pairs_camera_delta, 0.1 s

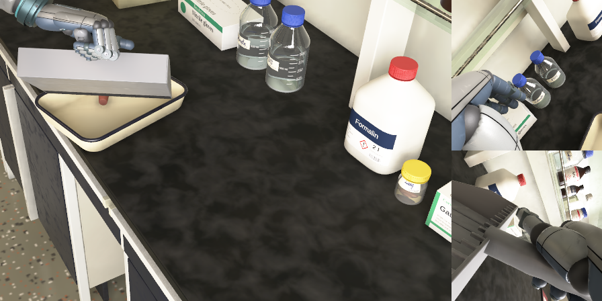R -186 -113 1002, 32 93 17, 94 -33 2, 0, tips 64 96 79, 21 35 76, 5 32 69, -11 29 63, -27 30 57. L -192 -398 1166, -5 77 64, -96 14 -25, 93, tips 15 10 122, 21 -103 119, 4 -105 123, -13 -106 119, -28 -102 98. Camera 795, 5 -77 -64

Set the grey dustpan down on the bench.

R: position x=+2 y=+5 z=-3 rotation rx=+1.4 ry=+0.8 rz=+0.7 thumb thumb_x=+1 thumb_y=-1 thumb_z=+1 index index_x=+0 index_y=+0 index_z=-7 middle middle_x=+0 middle_y=+1 middle_z=-7 ring ring_x=+0 ring_y=+1 ring_z=-6 little little_x=+0 little_y=+1 little_z=-2 | L: position x=+0 y=+0 z=+0
